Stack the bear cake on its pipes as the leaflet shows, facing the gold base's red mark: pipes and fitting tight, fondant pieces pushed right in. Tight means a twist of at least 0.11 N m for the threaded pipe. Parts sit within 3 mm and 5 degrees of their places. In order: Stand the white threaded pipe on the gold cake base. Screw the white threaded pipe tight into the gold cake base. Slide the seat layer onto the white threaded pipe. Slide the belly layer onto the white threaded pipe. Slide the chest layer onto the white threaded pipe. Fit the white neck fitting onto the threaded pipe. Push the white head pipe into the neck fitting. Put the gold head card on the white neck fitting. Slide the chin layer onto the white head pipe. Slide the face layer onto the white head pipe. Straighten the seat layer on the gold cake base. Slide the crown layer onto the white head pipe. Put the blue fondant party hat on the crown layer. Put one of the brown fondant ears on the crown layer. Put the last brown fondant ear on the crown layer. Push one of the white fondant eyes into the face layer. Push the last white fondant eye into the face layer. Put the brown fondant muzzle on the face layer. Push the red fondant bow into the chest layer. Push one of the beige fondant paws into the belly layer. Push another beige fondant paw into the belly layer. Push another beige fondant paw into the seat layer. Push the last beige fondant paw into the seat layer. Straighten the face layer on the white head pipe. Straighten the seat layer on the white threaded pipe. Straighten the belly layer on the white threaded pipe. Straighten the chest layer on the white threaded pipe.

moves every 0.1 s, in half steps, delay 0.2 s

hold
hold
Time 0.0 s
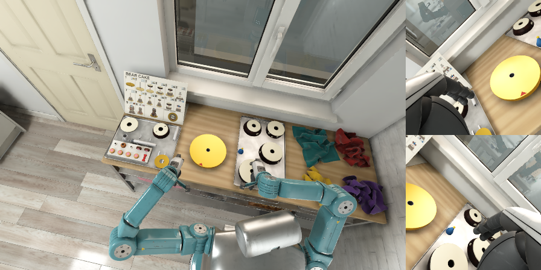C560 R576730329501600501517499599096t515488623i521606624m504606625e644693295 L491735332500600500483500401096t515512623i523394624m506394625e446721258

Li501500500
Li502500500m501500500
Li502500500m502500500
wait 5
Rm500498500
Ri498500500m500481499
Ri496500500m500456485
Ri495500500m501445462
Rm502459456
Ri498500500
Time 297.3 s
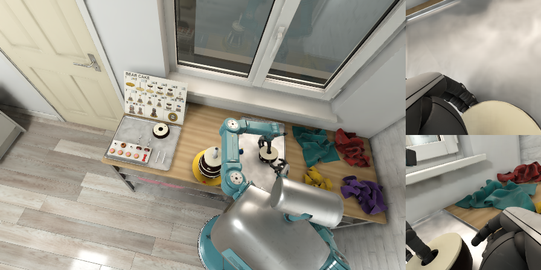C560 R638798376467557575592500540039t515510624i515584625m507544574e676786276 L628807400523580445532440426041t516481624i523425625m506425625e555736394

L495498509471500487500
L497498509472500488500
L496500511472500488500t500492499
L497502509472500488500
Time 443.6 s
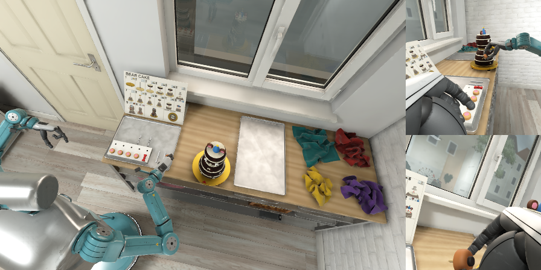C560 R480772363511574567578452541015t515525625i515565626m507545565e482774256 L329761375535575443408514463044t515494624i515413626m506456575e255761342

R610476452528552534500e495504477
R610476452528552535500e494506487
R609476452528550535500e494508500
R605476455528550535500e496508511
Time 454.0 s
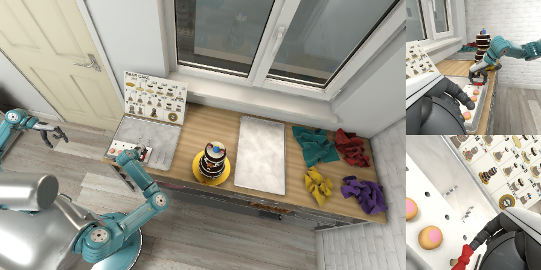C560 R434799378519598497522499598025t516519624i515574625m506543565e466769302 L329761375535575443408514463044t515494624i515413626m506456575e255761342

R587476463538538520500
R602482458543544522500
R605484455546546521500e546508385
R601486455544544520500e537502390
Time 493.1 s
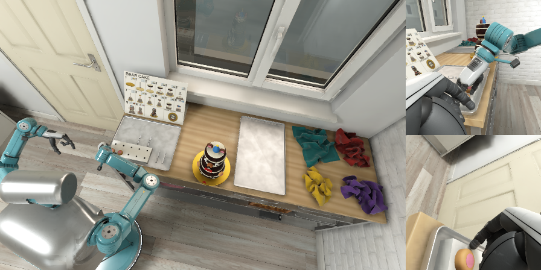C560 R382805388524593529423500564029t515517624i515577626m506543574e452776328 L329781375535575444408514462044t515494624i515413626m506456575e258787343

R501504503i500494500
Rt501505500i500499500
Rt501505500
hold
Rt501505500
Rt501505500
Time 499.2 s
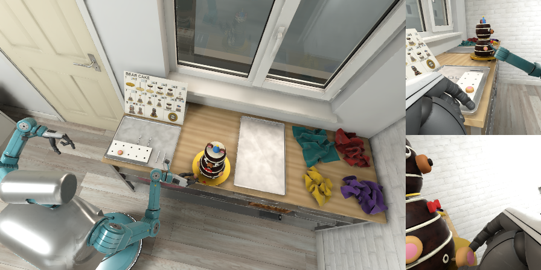C560 R511801349576547544560474424013t514531625i515572625m506544566e453816281 L329781375535575444408514462044t515494624i515413626m506456575e258787343

R505498504
R509498505500502500500
R511498506
R511500506
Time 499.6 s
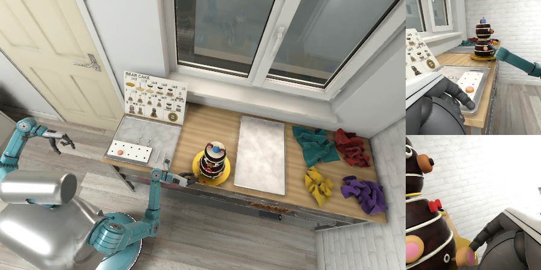C560 R512801350576547544560474424013t514531625i515572626m506544568e453815281 L329781375535575444408514462044t515494624i515413626m506456575e258787343

R509502505
R509502505
R508502507
R508500507
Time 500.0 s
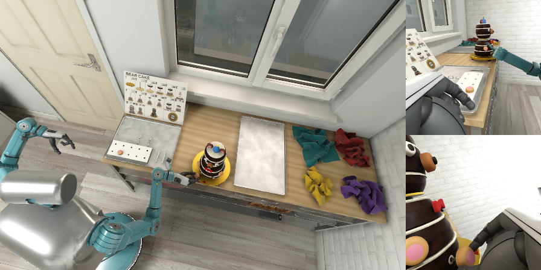C560 R514801351577547544559474424013t514531625i515572626m506544568e454815283 L329781375535575444408514462044t515494624i515413626m506456575e258787343

R506500506
R508502507
R508502507
R509502505
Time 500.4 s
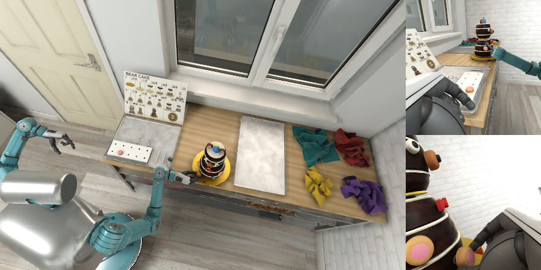C560 R516801353577547544559474424013t514531625i515572626m506544568e454814285 L329781375535575444408514462044t515494624i515413626m506456575e258787343

R509502505
hold
R501500503
hold
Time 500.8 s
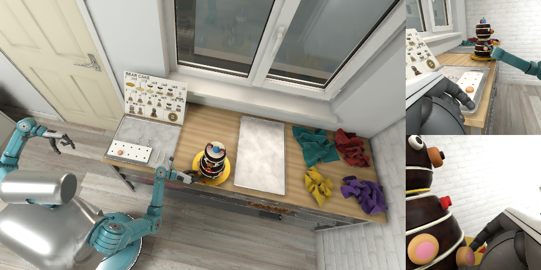C560 R518802354577547544559474424013t514531625i515572626m506544568e455814285 L329781375535575444408514462044t515494624i515413626m506456575e258787343

hold
R500500500
Rt500503499
Rt500501500i501498500
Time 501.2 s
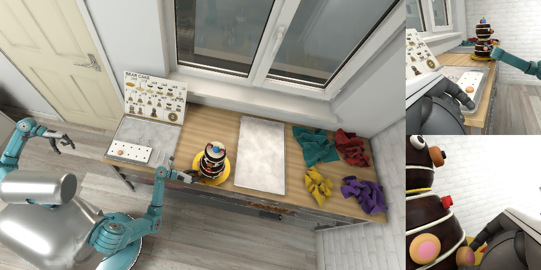C560 R518802354577547544559474424013t514531625i515572626m506544568e455813286 L329781375535575444408514462044t515494624i515413626m506456575e258787343

Rt500499500i500501500
Rt500499500
Rt500498500i499502500
Rt500498500i500503500
Rt500495500i500505500
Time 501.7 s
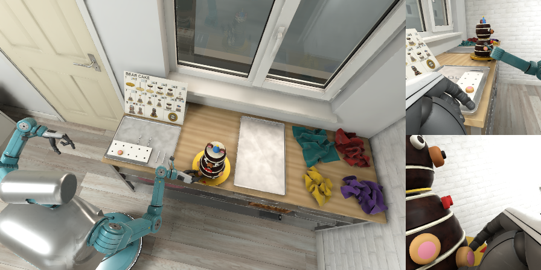C560 R518802354577547544559474424015t514530625i515573626m506544568e455813286 L329781375535575444408514462044t515494624i515413626m506456575e258787343

Rt501491500m500499503
Ri500501500m500499505
Ri500497500m500500505
Ri500496500
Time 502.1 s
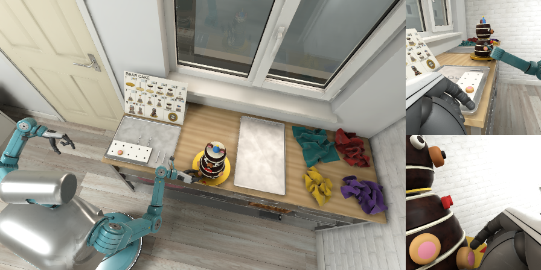C560 R518802354577547544559474424023t514523625i515578626m506544569e455813286 L329781375535575444408514462044t515494624i515413626m506456575e258787343

R493496495m500500502
R484492492t500499500i500499500
R467486490495494496500t500497500i500502500
R450484491490486492500
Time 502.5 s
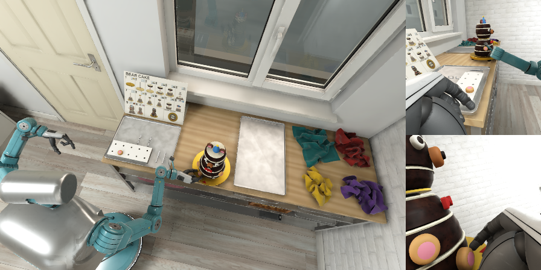C560 R517801353577547544559474424025t515520625i515575626m506543574e454814285 L329781375535575444408514462044t515494624i515413626m506456575e258787343

R432488499480476484500e501512460
R418492509470466477500e509510452
R414496514465460473500e512506449
R415498518463456472500
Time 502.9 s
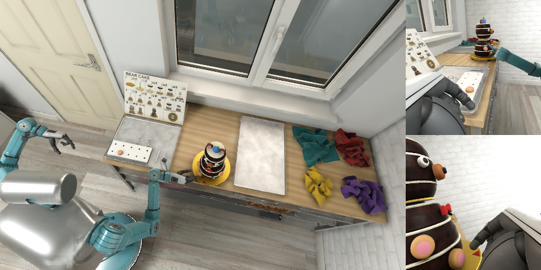C560 R507798352575546548565464433028t515517625i515577626m506543574e454816280 L329781375535575444408514462044t515494624i515413626m506456575e258787343

R414498520461454471500
R412498522460454471500
R410498521460454471500e526490469
R410496521461452471500e531486477
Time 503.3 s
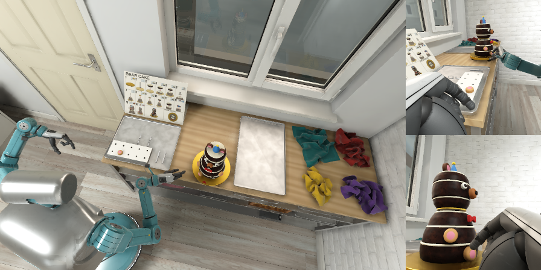C560 R488798356568545558570436468028t515517625i515577626m506543574e456816270 L329781375535575444408514463044t515494624i515413626m506456575e258787343

R412496522461454471500e529484485
R416496521463456472500e525486494
R416496521463454472500e525486502
R413498524461452473500e525484513
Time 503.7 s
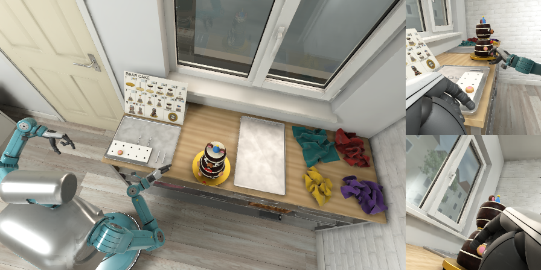C560 R468797361557550565557419512028t515517625i515577626m506543574e462814265 L329781375535575444408514463044t515494624i515413626m506456575e258787343

R413496524461454471500e522484527
R413494522463456472500e519484536
R413496522461454473500e517484548
R411494523461452473500e511480564
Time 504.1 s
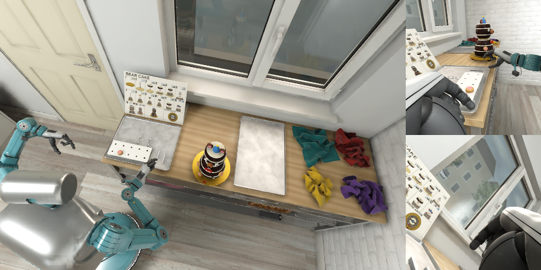C560 R449797366546557567528418550028t515517625i515577626m506543574e466811268 L329781375535575444408514463044t515494624i515413626m506456575e258787343

R408494525460452471500e506476579
R408494525460452471500e499470591
R410494525461454471500e491466597
R413496524463456474500e482462598
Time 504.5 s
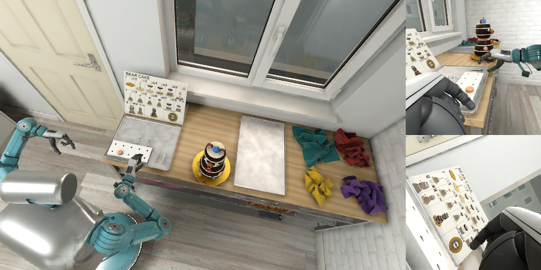C560 R427796371537569562485438577028t515517625i515577626m506543574e468806286 L329781375535575444408514463044t515494624i515413626m506456575e258787343

R413496524461456473500
R408496525459454473500
R413496524461456473500
R420496520466460477500
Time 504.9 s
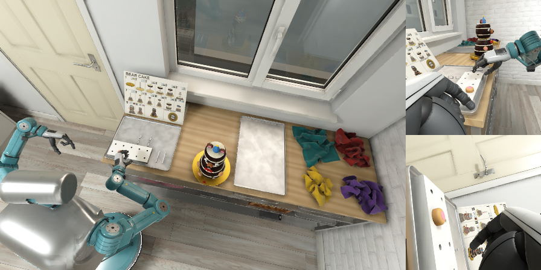C560 R408795376534578553448468580028t515517625i515577626m506543574e462796308 L329781375535575444408514463044t515494624i515413626m506456575e258787343

R438496514473468482500
R456496510481476487500
R477498505489488494500
R491500501
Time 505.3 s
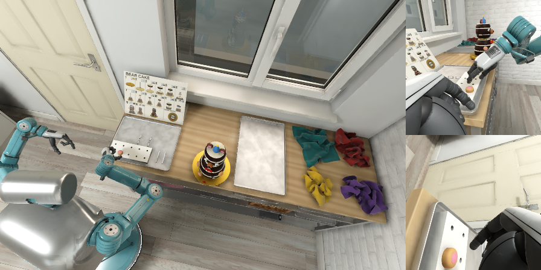C560 R393795379535583544427494568028t515517625i515577626m506543574e454789319 L329781375535575444408514463044t515494624i515413626m506456575e258787343

hold
hold
R503508503
R507516509
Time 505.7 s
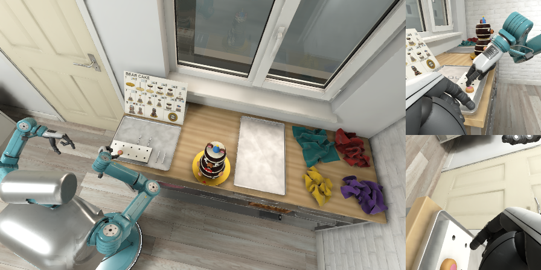C560 R390795380535584542423500564028t515517625i515577626m506543574e452787322 L329781375535575444408514463044t515494624i515413626m506456575e258787343

R514528515
R516538521
R516538521
R514530515
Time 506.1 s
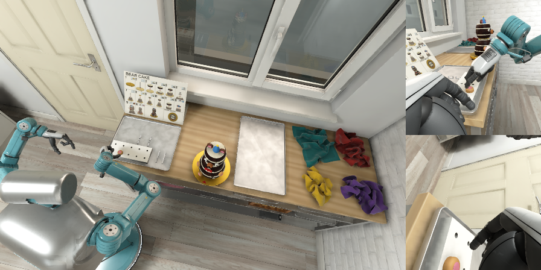C560 R391798382535584542423500564028t515517625i515577626m506543574e453788321 L329781375535575444408514462044t515494624i515413626m506456575e258787343

R509520510
R506512506
R503506503
hold
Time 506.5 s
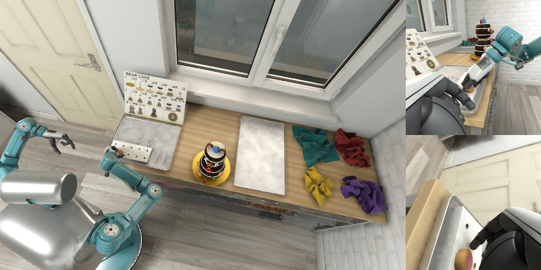C560 R394805385535584542423499564028t515517625i515577626m506543574e455791318 L329781375535575444408514462044t515494624i515413626m506456575e258787343

Rt501504500i500496500
Rt501507500i500494500
hold
Rt502506500i501493500
Rt502506500i501493500
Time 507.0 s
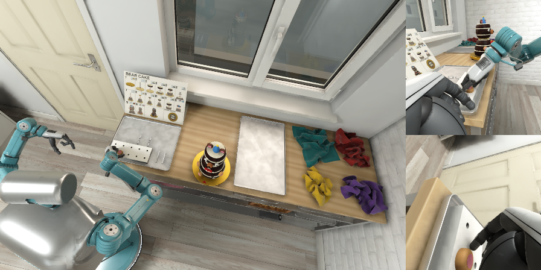C560 R394805385535584542423499564026t514519625i514575626m506543574e455791318 L329781375535575444408514462044t515494624i515413626m506456575e258787343

Rt502506500i501492500
Rt501506499i501492499
Rt501506499i501491499
Rt501504499i501494499
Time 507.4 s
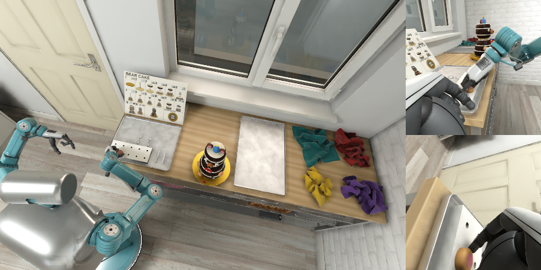C560 R395805386535584543423499564017t514525625i515570626m506543574e455791318 L329781375535575444408514462044t515494624i515413626m506456575e258787343

Rt502507499i502490498m500500498
Rt502508498m500500497
Rt502509498i502490497m500500497
Rm500500497
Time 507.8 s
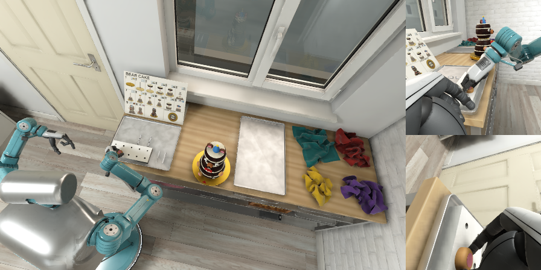C560 R395805386534584543423499564014t514526625i515567626m506543573e455791318 L329781375535575444408514462044t515494624i515413626m506456575e258787343

Rt501508498i501491498m500500497
hold
R500504500m500500497
R500498500
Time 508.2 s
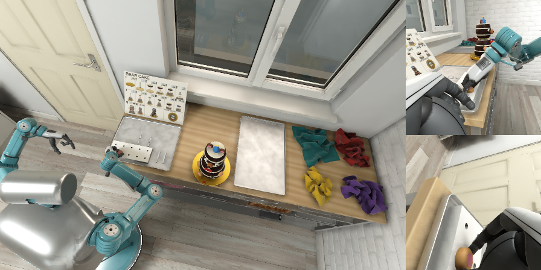C560 R395805386535584542423499564013t514527624i515566625m507543569e455791318 L329781375535575444408514463044t515494624i515413626m506456575e258787343

R500490500m500500497
R500474500t501507499i501493499m500500497
R504460499499500502500t501505499i501495499m500501498
R515450501497508509500m500501501
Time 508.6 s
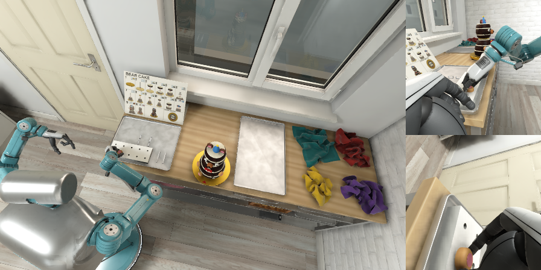C560 R395803386535584542423499564013t514527624i515566626m507544566e455790318 L329781375535575444408514462044t515494624i515413626m506456575e258787343

R530444504493518519500m500500502
R550446507489530532500m500500503e523482500
R569452508485540541500e544476490
R582466504485546543500e548488479
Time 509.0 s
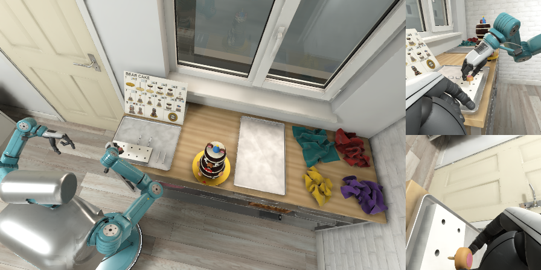C560 R399793386529589536430494571014t515526624i515566626m507544566e456787320 L329781375535575444408514462044t515494624i515413626m506456575e258787343

R586480497486550544500e539506467
R590492492486550544500
R596500486488552540500
R603510479489552536500
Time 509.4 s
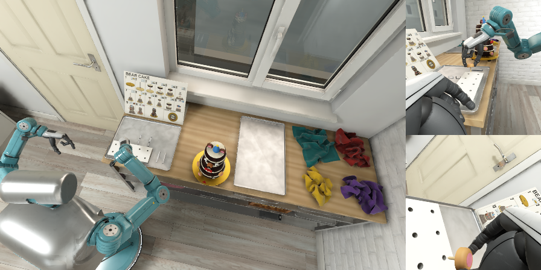C560 R418786385504598518467485593014t515526624i515566626m507544568e466786313 L329781375535575444408514462044t515494624i515413626m506456575e258787343

R607516474490552535500
R610520465490554533500
R615522458491556531500
R620522449492556527500
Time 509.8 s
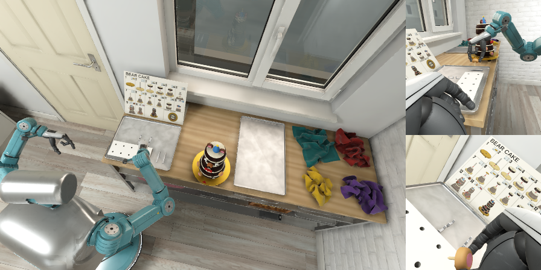C560 R437789380485598513504488599014t515526624i515566626m507544568e472790304 L329781375535575444408514462044t515494624i515413626m506456575e258787343

R623524442496554524500t501506499
R618524436497552520500t501507499i501493499
R615520435498550518500i501492498m500500499
R611516433499548515500t501508498m500500498
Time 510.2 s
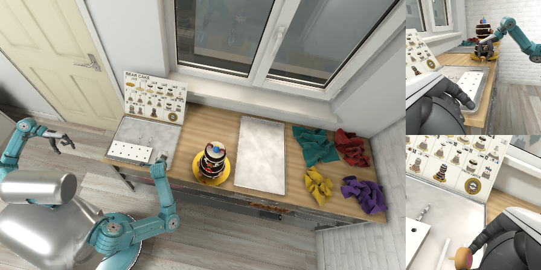C560 R466794367470593519549498587014t515526624i515566626m507544568e480796281 L329781375535575444408514462044t515494624i515413626m506456575e258787343

R607516432500546511500t501509498i501491498m500500497
R606512430501542509500t501508498i501492498
R606508430504542508500
R606504430507542505500e490506439
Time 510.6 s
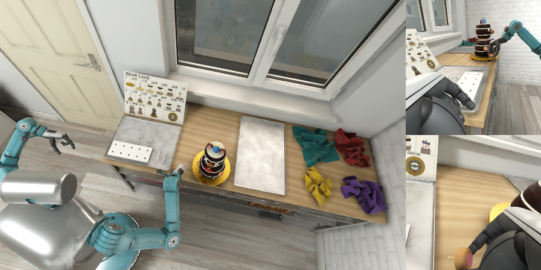C560 R487797355468590529573503568014t515527624i515566626m507544565e483797267 L329781375535575444408514462044t515494624i515413626m506456575e258787343

R606500430508540503500e487510448
R608496430510538501500
R610492435515538501500
R611490444520538499500
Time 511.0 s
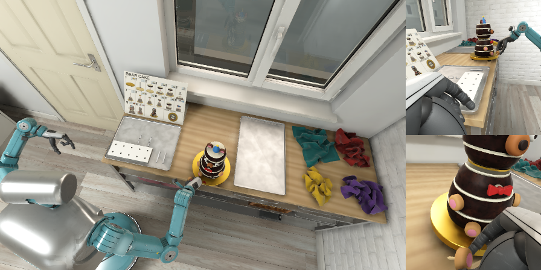C560 R510797340475587542590504544014t515527624i515566626m507544565e481798254 L329781375535575444408514462044t515494624i515413626m506456575e258787343

R608492460526536499500
R593508489532528501500
R573524515535520502500
R546532527529512502500
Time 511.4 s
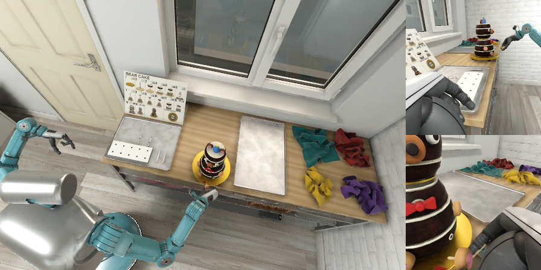C560 R536796331489576564598499517014t515527624i515566626m507544565e477801250 L329781375535575444408514462044t515494624i515413626m506456575e258787343

R520530528520506503500
R506518519510502501500t501507499i501493499m500501499
Rt500505499i500496499m500500501
Rm500500502
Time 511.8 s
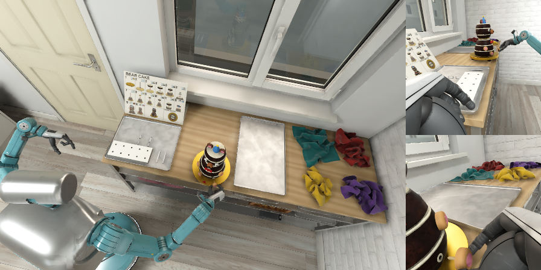C560 R543801335492565575599500511014t515527624i515566626m507544565e474805254 L329781375535575444408514462044t515494624i515413626m506456575e258787343

hold
Rt501505499i501495499m500500502
hold
R499502504
R497502508
R497502509
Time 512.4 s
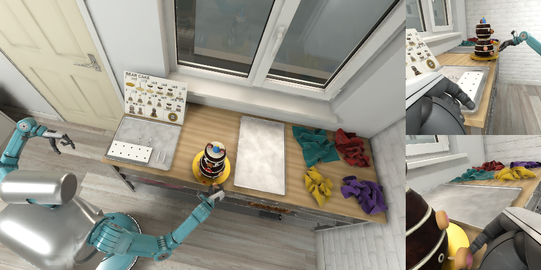C560 R543801336492565576599499511014t515526624i515567626m507544567e473806255 L329781375535575444408514462044t515494624i515413626m506456575e258787343

R497500509
R499502510
R499502510
R499502510
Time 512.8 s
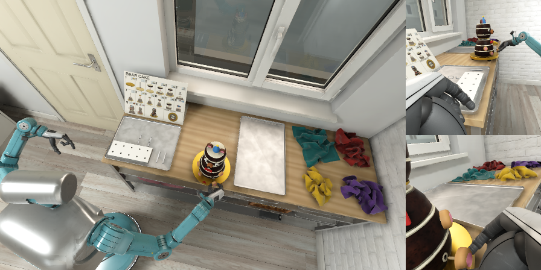C560 R542801338492565576599499511014t515526624i515567626m507544567e473806256 L329781375535575444408514462044t515494624i515413626m506456575e258787343

R499502510
R499502510
R499500510
R499500510
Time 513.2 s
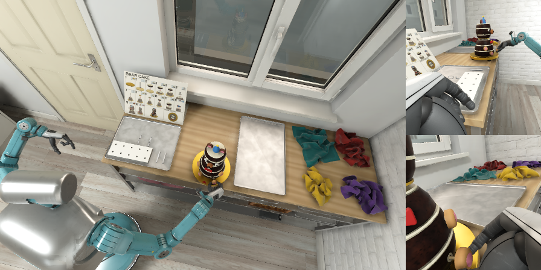C560 R542802340492565576599499511014t515526624i515567626m507544567e473806258 L329781375535575444408514463044t515494624i515413626m506456575e258787343

R498502512
R498502512
R499502510
R499502508
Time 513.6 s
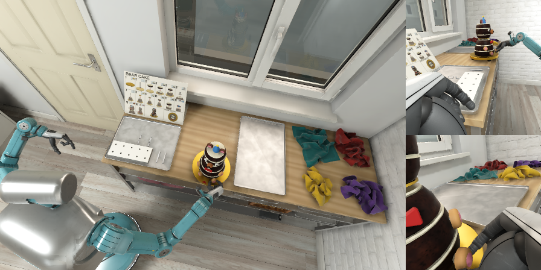C560 R541802342492565576599499511014t515526624i515567626m507544567e473806259 L329781375535575444408514463044t515494624i515413626m506456575e258787343

hold
hold
hold
hold
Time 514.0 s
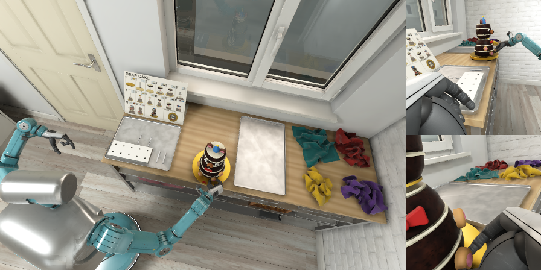C560 R541802344492565576599499511014t515526624i515567626m507544567e473806260 L329781375535575444408514462044t515494624i515413626m506456575e258787343

Rt500503499i500497499
Rt499500500i500499500
Rt500499500i500501500
Rt500498500i500502500
Rt500498500i500502500
Rt500497500i500503500
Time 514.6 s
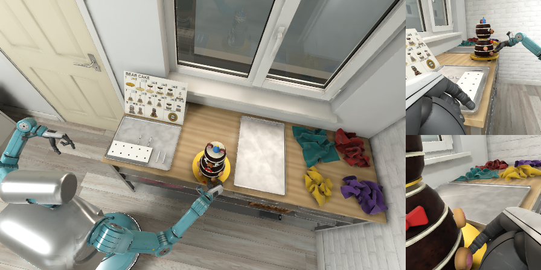C560 R541802344492565576599499511016t514525625i515568626m507544567e473806260 L329781375535575444408514462044t515494624i515413626m506456575e258787343

Rt500494500i500506500m500500502
Rt501496500m500499505
Rm499499505
Rm499500504
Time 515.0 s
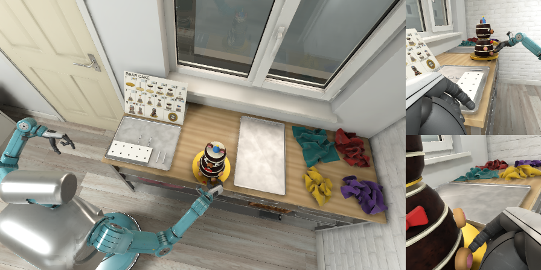C560 R541802344492565576599499511024t514520624i515574626m507544569e473806260 L329781375535575444408514462044t515494624i515413626m506456575e258787343

Rm500500503
hold
R499496496m500500501
R500488487
R498480470t500495500i500504500
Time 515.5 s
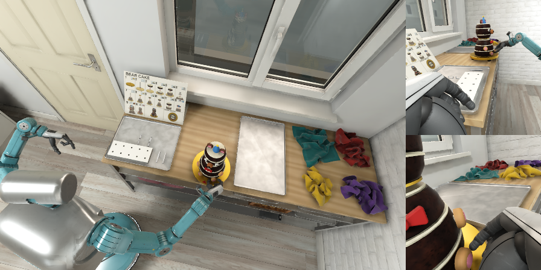C560 R541802344492565576599499511025t515520624i515575626m507543574e473806260 L329781375535575444408514462044t515494624i515413626m506456575e258787343

R490470450500498500500t500489500i500510500
R479464427500492500500t500488500i500511500
R464460404500484500500
R457454400500476500500
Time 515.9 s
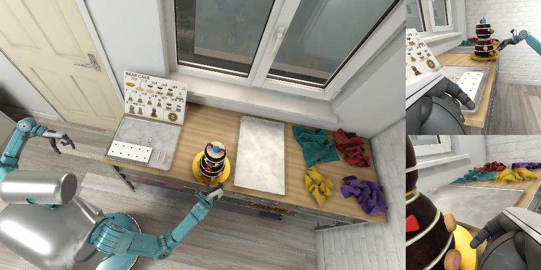C560 R539796333490565576599499514038t515511625i515583626m506543574e473805252 L329781375535575444408514462044t515494624i515413626m506456575e258787343

R457440406500466500500
R469432434500460500500
R486430474500460500500
R500440506499466502500
